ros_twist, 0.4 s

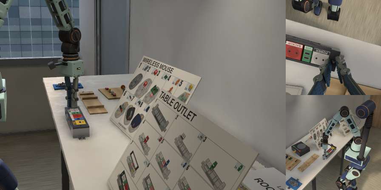R 351 188 64, 1 0 -100, -50 87 0, 15. Base. Camera 142 -1212 502, 34 90 -27, 94 -34 3

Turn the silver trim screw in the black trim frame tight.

twist: {linear: {x: 0.000, y: -0.001, z: 0.000}, angular: {x: 0.00, y: 0.01, z: 2.10}}
gripper: {position: 0.015}
cmd_vel: {linear: {x: 0.000, y: 0.000}, angular: {z: 0.000}}
